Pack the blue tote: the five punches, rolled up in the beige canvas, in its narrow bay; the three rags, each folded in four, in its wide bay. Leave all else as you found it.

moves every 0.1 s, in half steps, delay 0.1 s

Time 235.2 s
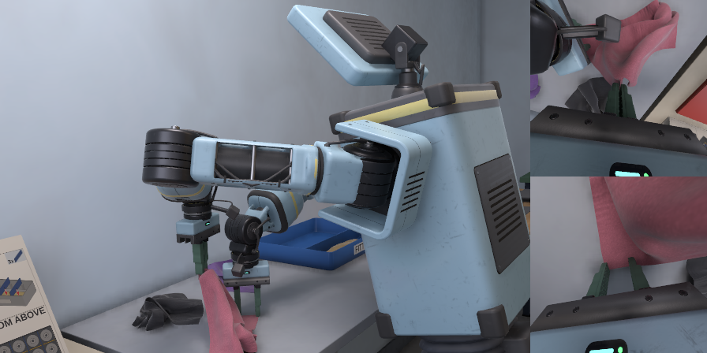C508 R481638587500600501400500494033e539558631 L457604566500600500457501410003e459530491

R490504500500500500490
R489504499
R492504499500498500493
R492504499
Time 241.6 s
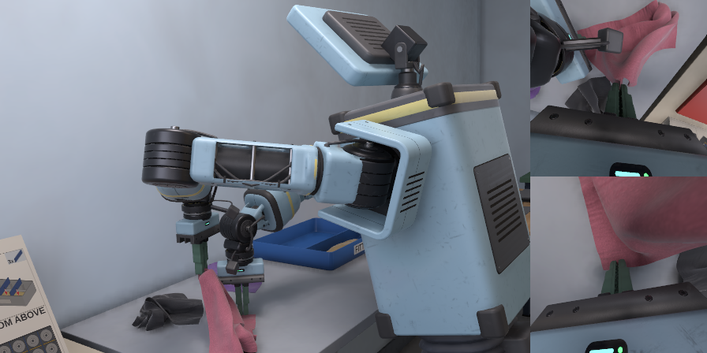C508 R478636587500600500400500494010e538558629 L457604566500600501457501410003e458530491

R503484500
R506486501500500500519
R507488499
R506490501
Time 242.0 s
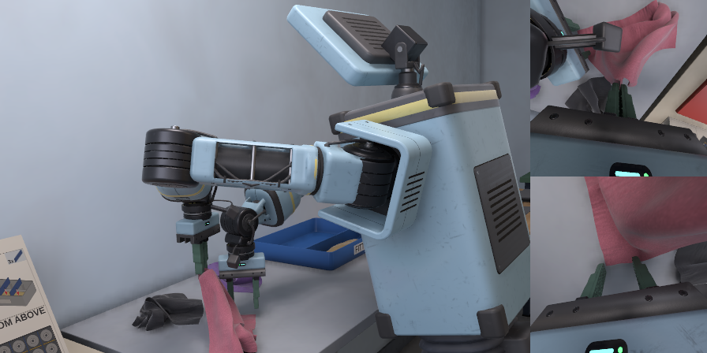C508 R479632587500600500400500494050e538556631 L457604566500600501457501410003e459529491

R504496502
hold
hold
R502500499
hold
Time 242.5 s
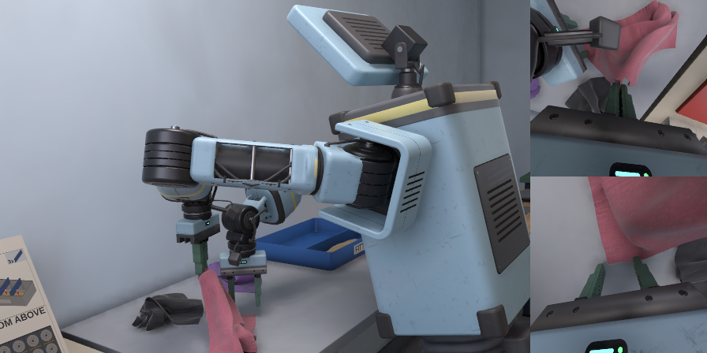C508 R480631587500600500400500494050e538555632 L457604566500600501457501410003e459530491

R500502500
R496508501
R496516501
R494520502
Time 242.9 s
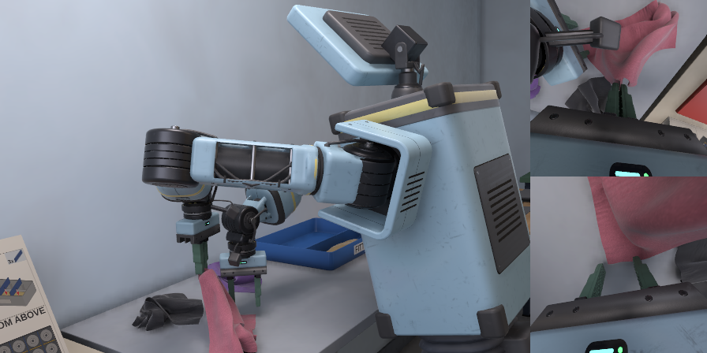C508 R480632587500600500400500494050e538555631 L457604566500600501457501410003e459529491

R494520502
R494520502
R494518499
R497510500
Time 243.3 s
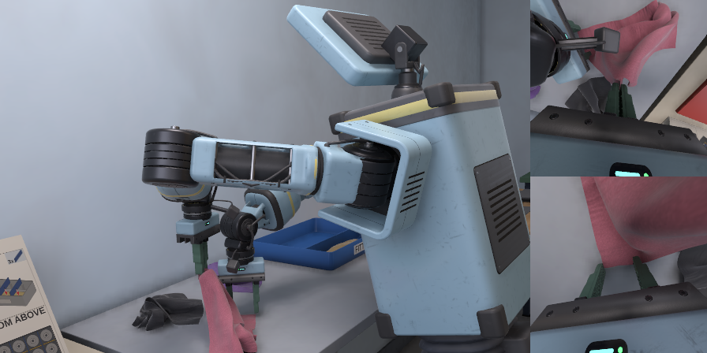C508 R479636588500600500400500494050e538558630 L457604566500600501457501410003e459530491

hold
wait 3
R500502500
R500504500
R500506500
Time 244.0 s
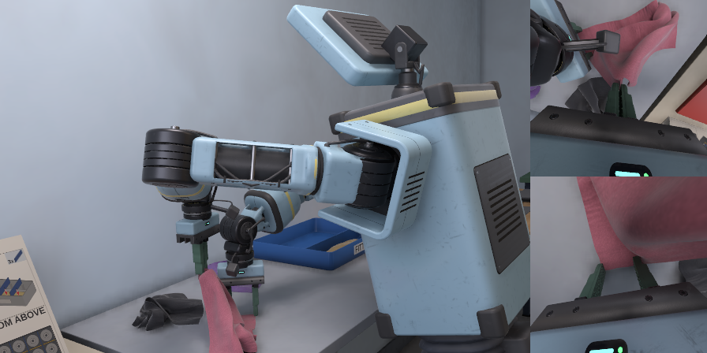C508 R478638588500600500400500494050e538559629 L457604566500600501457501410003e459530491

R500508500
hold
hold
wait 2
R498508501500500500490
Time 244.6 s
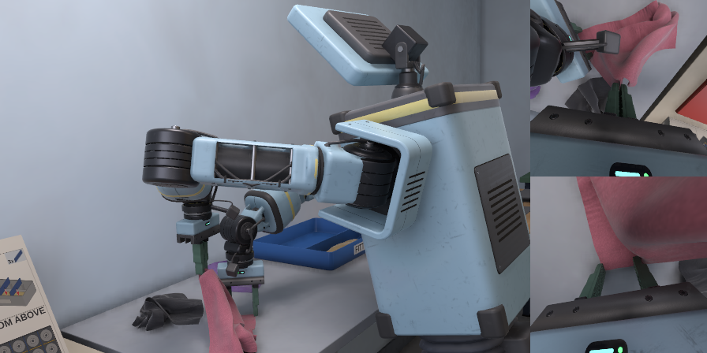C508 R478638588500600500400500494050e538559629 L457604566500600500457501410003e459530492

R494506499500500500490
R494506499502500499490
R493506501500500500490
R496506501500500500490
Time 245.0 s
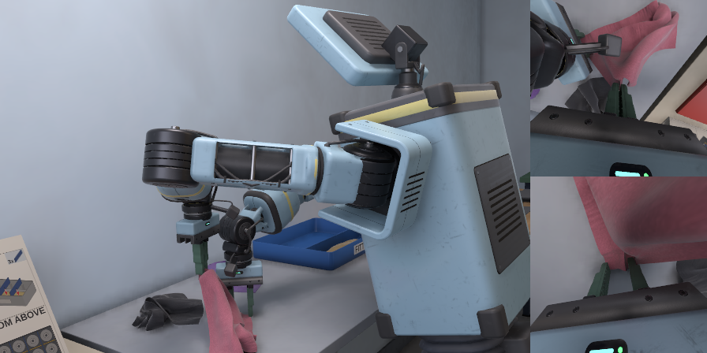C508 R477638587500600500400500494030e538559628 L457604566500600500457501410003e459530492

R496508501500500500490
R497506500502500499490
R498506501500500497490
R500508500499500498494
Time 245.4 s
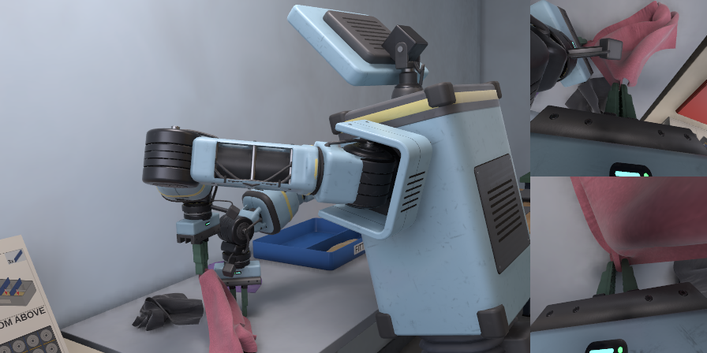C508 R476638587500600500400500494011e538559627 L457604566500600501457501410003e459530491

R500508500500500500494
hold
R503506500
hold
